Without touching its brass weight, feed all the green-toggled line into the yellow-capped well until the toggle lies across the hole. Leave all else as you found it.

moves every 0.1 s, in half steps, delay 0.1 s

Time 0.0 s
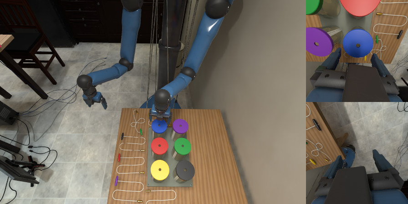C555 R414699377500600500401500516094e457664440 L513692349500600500401500516094e556658412

hold
R504500498500496500500 L500496500498502501500
R512500496500492500495 L500490496492504502500
R523498493500482500500 L503482487484508504500
R536498486500468500493 L506472477478514505500
R553500480500454500500 L510464461472522507500
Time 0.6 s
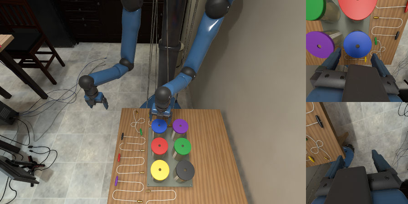C555 R416699376500600500400500508089e458664440 L513690348498600494402500520094e557659413

R566502476500444500500 L514460448471526508500
R577508470500438500500 L518458437471528510500
R586514466500434500495 L517456427472530512500
R589524464499432498500 L518458421471530514500
R589532464499432498500 L518460421472530516500
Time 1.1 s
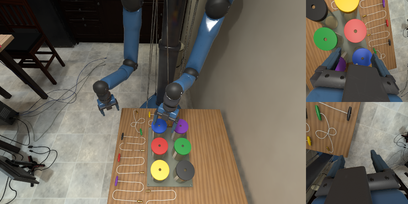C555 R436700369499600500410499455082e464665440 L516679332485594470410500544094e561659412

R590538466500434500500 L519466423473530518500
R590540466500434500495 L519476423476530519500
R590544466499434498500 L518486424476532519500
R588544465499434498500 L516492425477532521500
R583544465499434498500 L516494429479530524500
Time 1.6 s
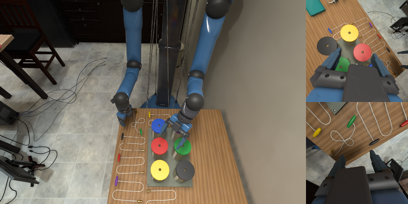C555 R463713359500600500462500408077e471665438 L522671309456578456429500571094e568658406

R578542467499436498495 L516496434481528525500
R568538475500442500500 L514496444486526521500
R554530479500452500500 L511496456489522514500
R538522486499466498500 L509498469493514508500
R522514491499480498500 L505498484497508504500
